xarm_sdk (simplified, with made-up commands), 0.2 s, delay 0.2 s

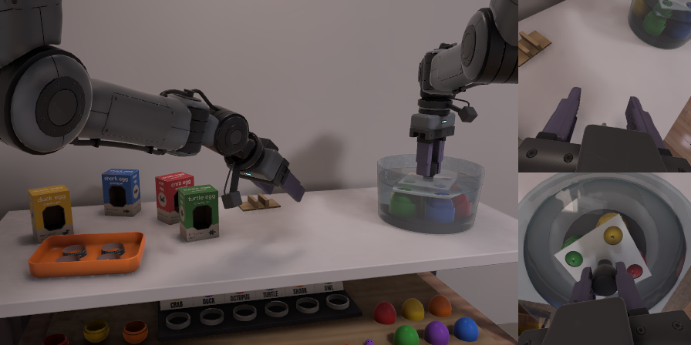R 556 -423 117, 0 0 -100, 42 -91 0, 30. L 487 -72 113, 45 -62 -64, -81 -59 0, 61. Base. Camera -351 161 371, 94 -21 -25, -22 -98 0
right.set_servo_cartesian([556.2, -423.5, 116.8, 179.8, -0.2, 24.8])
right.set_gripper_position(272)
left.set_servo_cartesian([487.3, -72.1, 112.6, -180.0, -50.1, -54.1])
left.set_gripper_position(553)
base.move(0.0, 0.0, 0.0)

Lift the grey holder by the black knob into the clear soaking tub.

right.set_servo_cartesian([556.6, -423.4, 106.1, 180.2, 0.2, 24.8])
right.set_gripper_position(417)
left.set_servo_cartesian([487.4, -72.2, 112.8, -180.0, -50.2, -54.1])
base.move(-0.1, 0.0, 0.0)
